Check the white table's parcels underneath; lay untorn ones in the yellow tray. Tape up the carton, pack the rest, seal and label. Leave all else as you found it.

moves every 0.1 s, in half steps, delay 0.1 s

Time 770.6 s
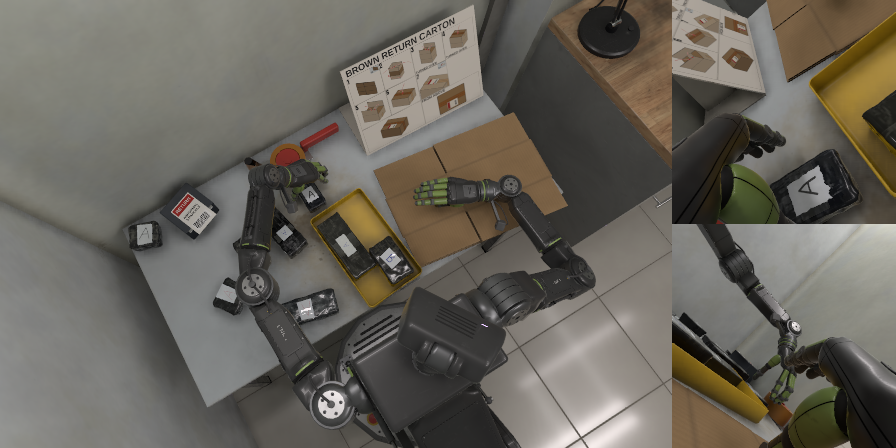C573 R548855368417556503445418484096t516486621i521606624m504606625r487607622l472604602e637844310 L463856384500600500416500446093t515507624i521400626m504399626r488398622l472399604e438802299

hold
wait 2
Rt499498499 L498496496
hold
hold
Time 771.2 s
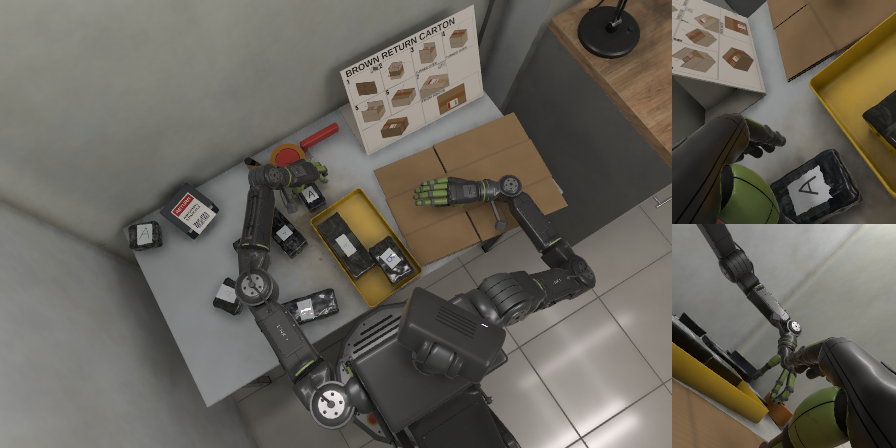C573 R548855368417555503445418484096t516487621i521606624m504606625r487607622l472604602e637844310 L462855384500600500416500446093t515507624i521400626m504399626r488398622l472399604e438802299

hold
L503512490500504500500t500494500i500505499m500504499r500504500l500504502
L505528484500508500500
L502540485t500495500i500501499m500505500r500504500l500504502
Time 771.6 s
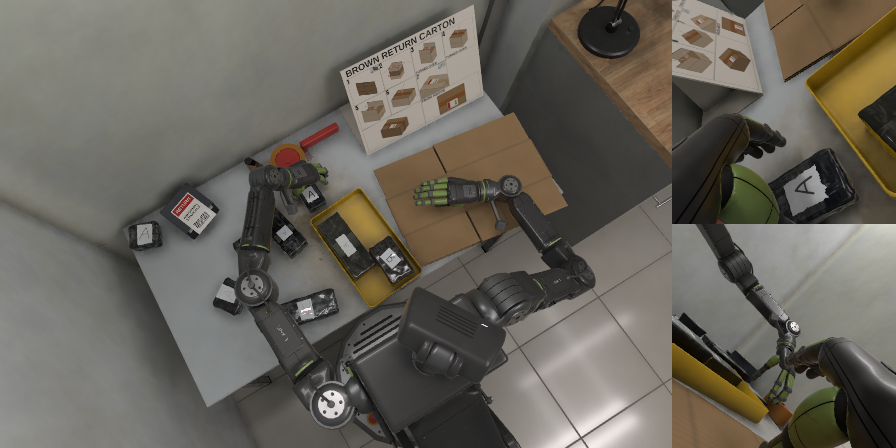C573 R548855368417555503445418484096t515487621i521606624m504606625r487607622l472604602e637844310 L463858382500600500415499448087t515504624i521404626m504401625r488400622l472401605e437803299

L501544491501504498500t500499500m500501500r500504500
L500540496t500494501i500502501m500503501
L501532498500500500500t500499500i500501500m500501500
Rt498498499 L501516498t500495500i500502500m500502500
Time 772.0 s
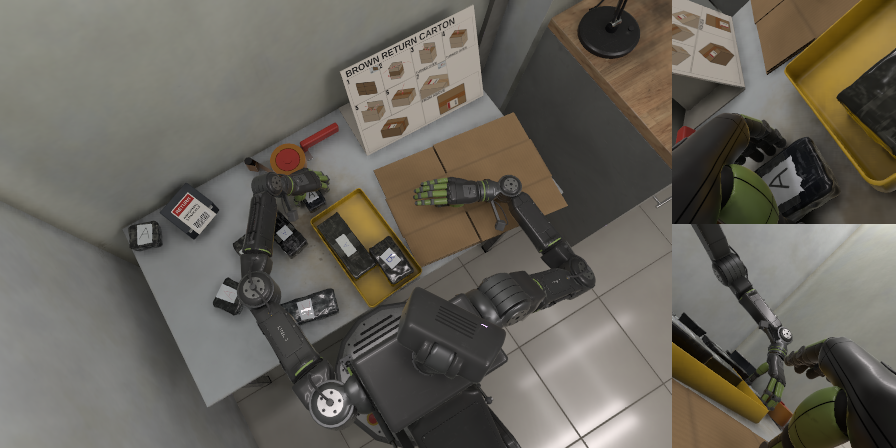C573 R548855368417555503445418484096t516487621i521606624m504606625r487607622l472604602e637844310 L463867381500600500414500450080t515499625i521405626m504404625r488404622l472404607e438808298

L498508496t500491500i500504500m500502500
Lt500502500i500501500m499500501
Lt500505500
Lt500497500i500503500m500506501r500504500l500504502
Rt500498499 Lt500497500
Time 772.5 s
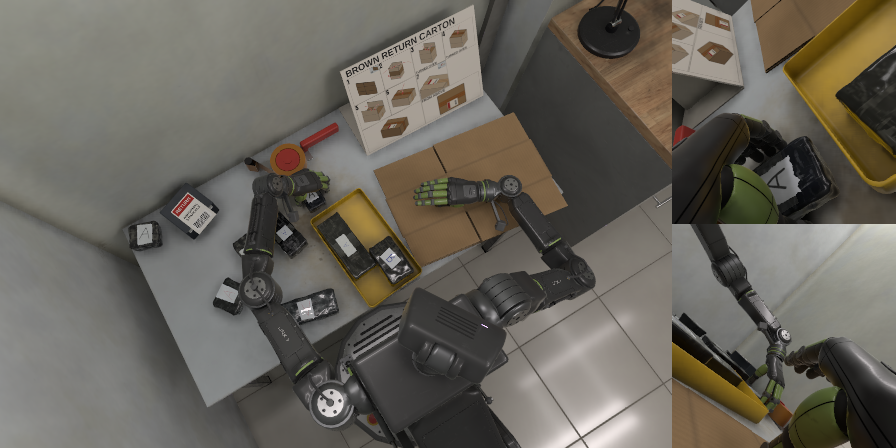C573 R548855368417555503445418484096t514487621i521606624m504606625r487607622l472604602e637844310 L463867381500600500414501450078t515498625i521407626m504405625r488405622l472404607e438809298

Lt500497500r500504500l500504502
Lt500497500i500503500m500505500r500504500l500504501
Li500503500r500504500l500506501
Li500503500m500505500r500505500l500504500
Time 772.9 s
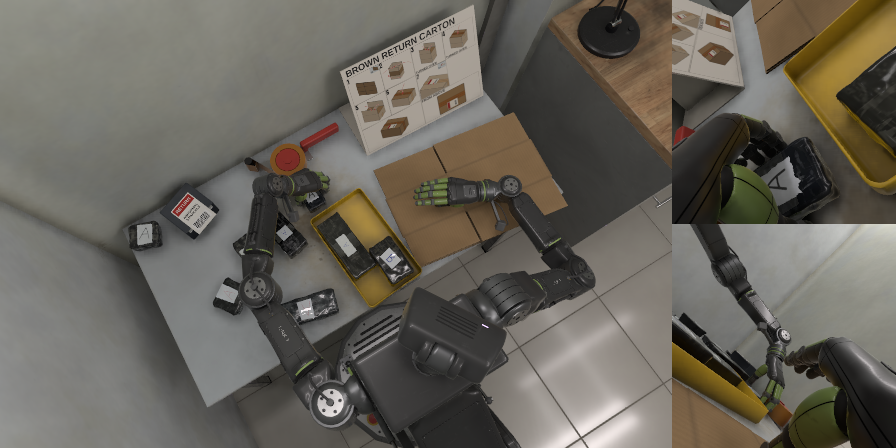C573 R548855368417555503445418484096t515487620i521606624m504606625r487607622l472604602e637844310 L464867381501600501414501450073t515497625i521411626m504407625r488410622l472410609e438809298

Lt500496500i500503500m500505501r500505500l500500499
Li500504500m500505501r500505500
Rt500498500 Lt500496500r500505500l499497498
Lt500496500i500504500m500505500r500505500l499497498
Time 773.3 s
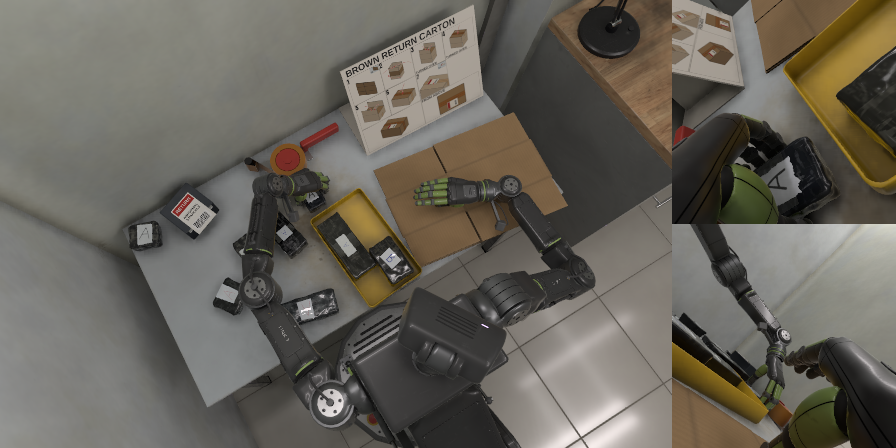C573 R548855368417555503445418484096t515486620i521606624m504606625r487607622l472604602e637844310 L464867381501600501414501450068t515494625i521413626m504410625r488416622l474417611e438809298

Lt500496500i500504500r500505500l499497498
Lt500496500i500504500m500505500r500505500l499492498
Rt501498499 Lt500495500i500504500m500505500r499500500
Lt500501500m500505500r500499500
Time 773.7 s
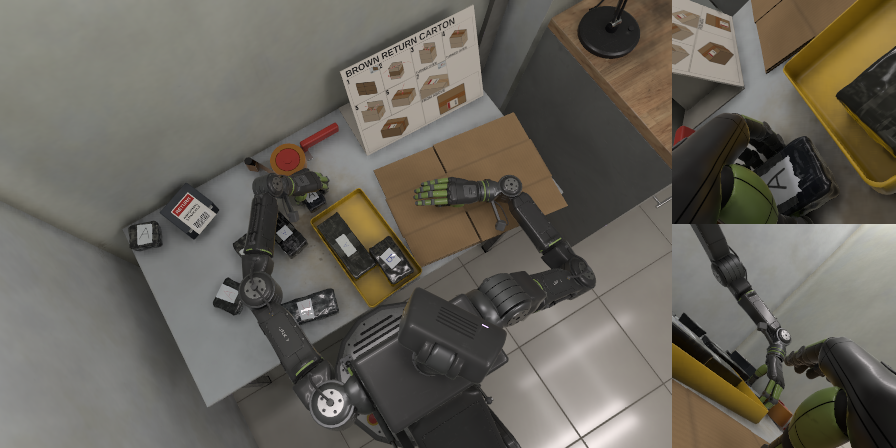C573 R548854368417555503445418484096t515486621i521606624m504606625r487607622l472604602e637844310 L463867381501600501414501450063t515493624i521416626m504413625r488421622l473416611e438809298

Li500504500m500505500
Lt500501500i500505500m500505500
Lm500505500
Lm500505500
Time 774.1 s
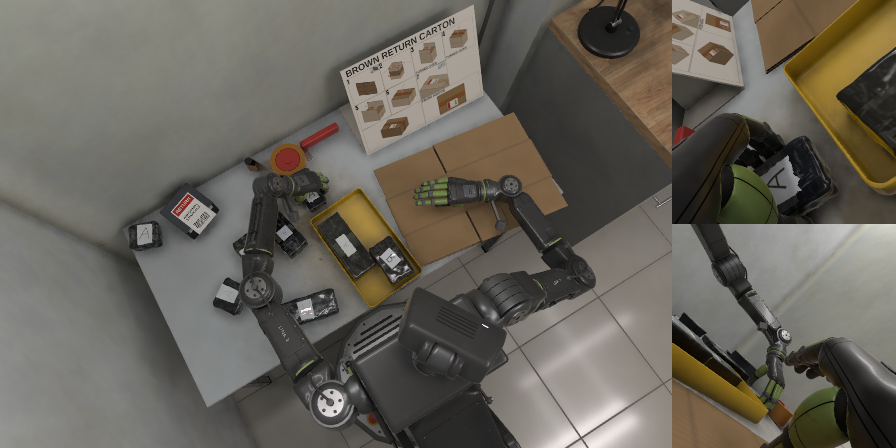C573 R548855368417555503445418484096t515486621i521606624m504606625r487607622l472604602e637844310 L464867381501600500414501450060t515493624i521417626m504418625r488420622l472410609e438809298

Lm499500500
Lm500499500
Lt500499500i501500500m500500501
Lt501486499i500507499m500504499r500502500
Lt501472497i500514499m500508499r500504499l500501500
Lt502463493i499518497m500511498r500505499
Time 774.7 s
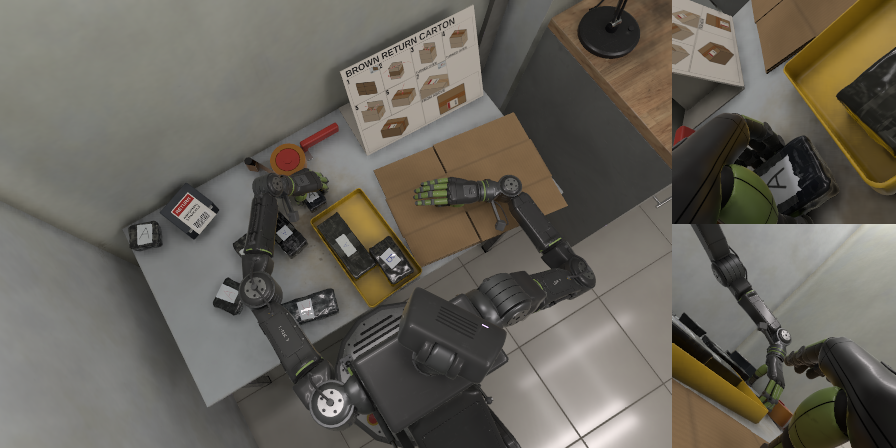C573 R548855368417555503445418484096t515486621i521606624m504606625r487607622l472604602e637844310 L463867381501600501414501450057t515491624i521419625m504420625r488420622l472410609e438809298

L498504496m500511498r500505499l500502501
L498492496t502464491i499520496m500514497l500502501
L497476498t502464492e495476501
L498446499l500501500e489462498
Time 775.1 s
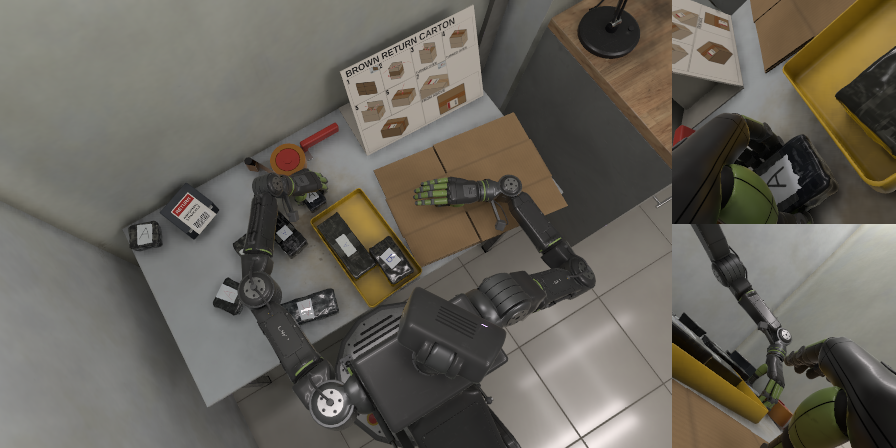C573 R548854368417555503445418484096t515486621i521606624m504606625r487607622l472604602e637844310 L463866381500600500414500450054t516489624i520420625m503421625r487421621l472412610e438809298

L499426495501500498500t501464492l500499500
L492422482504500489500
L484428468509500477500
L477438452512500463500
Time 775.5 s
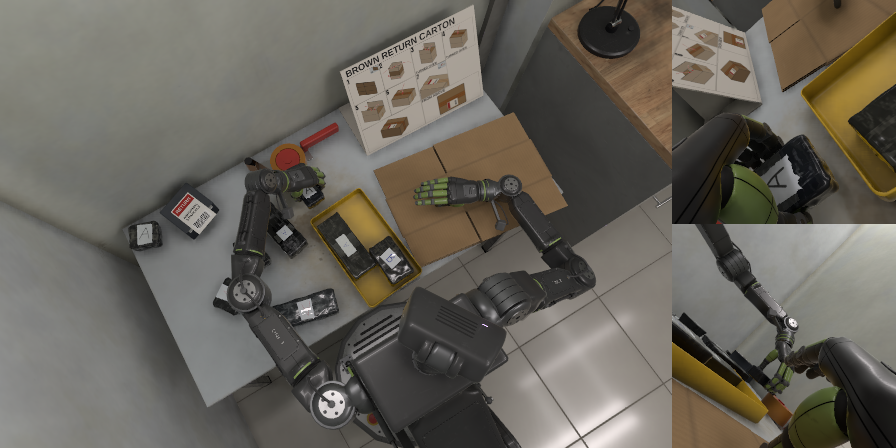C573 R548855368417555503445418484096t515486621i521606624m504606625r487607622l472604602e637844310 L462852379506600502414506450054t516489625i520420625m503421625r487422621l473413610e433802296

L474446438516500454500t500464491r501505500
L470448433518500450500
L472448433519500448500e450542415
L474452434518500450500e462540419
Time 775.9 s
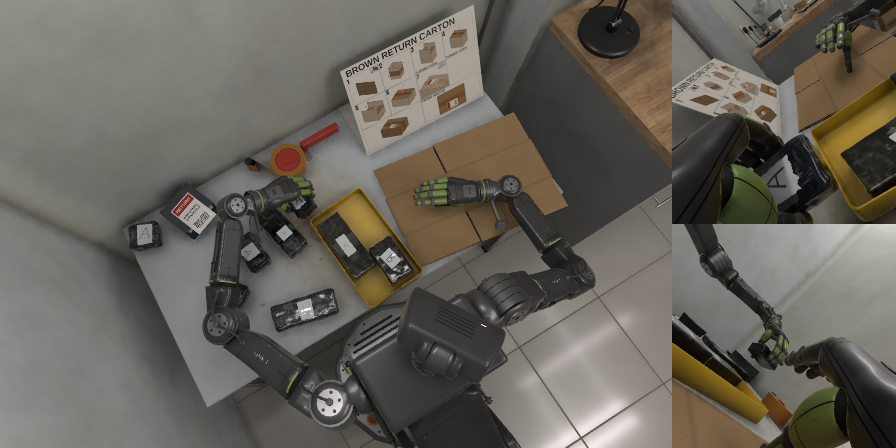C573 R548854368417556503445418484096t515486621i521606624m504606625r487607622l472604602e637844310 L458839366538591515422540453054t516489624i520420625m503421625r488422622l472413610e419808279

L474454438518500455500e476550430
L479464453514500464500t499464492i501519497r500505499e491552448
L486476469508500475500e500540468
L495488485504500486500
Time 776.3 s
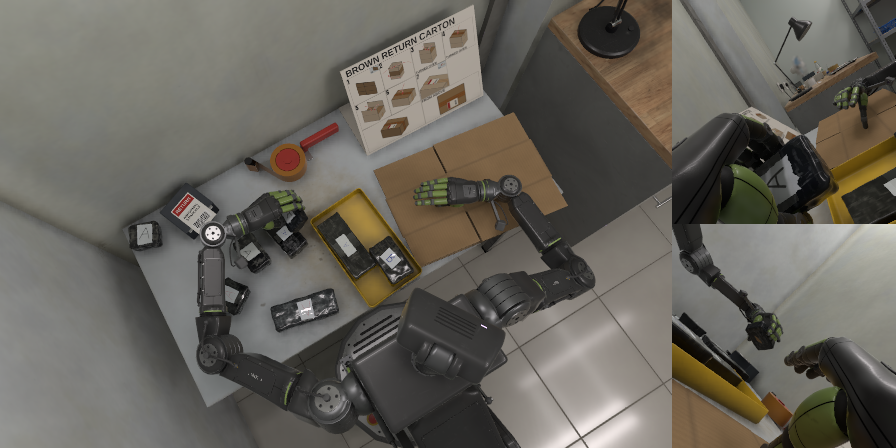C573 R548854368417556503445418484096t515486620i521606624m504606625r487607622l472604602e637844310 L454830355563574525438567459054t516490624i521420625m503421625r488422622l472412610e413818263

L499496495
hold
hold
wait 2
L503500499
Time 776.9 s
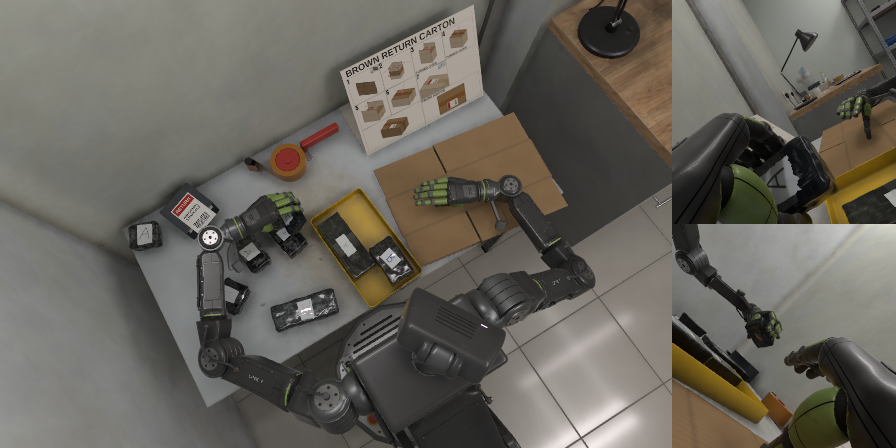C573 R548854368417556503445418484096t515486621i521606624m504606625r487607622l472604602e637844310 L453829354566571526440570460054t515490624i521420625m503421625r487422622l472412610e413820261

hold
hold
hold
L478504490499500506500e499504497
